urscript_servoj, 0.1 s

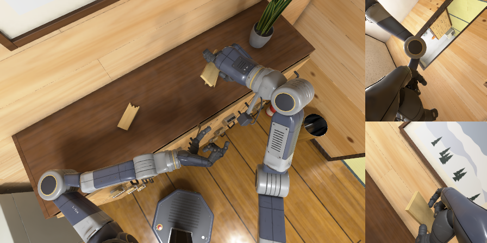R joints -5 94 -14 49 55 -76 -36, 660 62 1533, 44 37 -82, 31 79 53, 26, tips 17 19 107, 17 75 107, 6 45 63, -10 43 56, -22 41 51. L joints 57 84 -78 121 92 -12 -99, 475 5 1434, 88 -46 10, 45 89 9, 38, tips 15 -11 124, 15 -83 125, 6 -43 74, -10 -40 66, -22 -39 59. Torso joints 785. Camera 326 88 2035, 28 5 -96, 21 -98 1
servoj([-0.0903, 1.6369, -0.2484, 0.8466, 0.9586, -1.3210, -0.6254]) # right
rq_move(187) # right
set_thumb([0.017, 0.019, 0.107]) # right
set_index([0.017, 0.075, 0.107]) # right
set_middle([0.006, 0.045, 0.063]) # right
set_ring([-0.010, 0.043, 0.056]) # right
set_little([-0.022, 0.041, 0.051]) # right
servoj([0.9866, 1.4646, -1.3548, 2.1150, 1.6075, -0.2098, -1.7213]) # left
rq_move(155) # left
set_thumb([0.015, -0.011, 0.124]) # left
set_index([0.015, -0.083, 0.125]) # left
set_middle([0.006, -0.043, 0.074]) # left
set_ring([-0.010, -0.040, 0.066]) # left
set_little([-0.022, -0.039, 0.059]) # left
set_torso([0.785])

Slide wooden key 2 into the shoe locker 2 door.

servoj([-0.0426, 1.6053, -0.2587, 0.9244, 0.9900, -1.5057, -0.5258]) # right
rq_move(228) # right
set_thumb([0.017, 0.024, 0.106]) # right
set_index([0.017, 0.070, 0.106]) # right
set_ring([-0.011, 0.042, 0.056]) # right
set_little([-0.021, 0.041, 0.052]) # right
servoj([0.9857, 1.4709, -1.3488, 2.1139, 1.6087, -0.2112, -1.7140]) # left
rq_move(156) # left
set_thumb([0.015, -0.010, 0.124]) # left
set_middle([0.006, -0.044, 0.074]) # left
set_little([-0.021, -0.039, 0.059]) # left
set_torso([0.782])
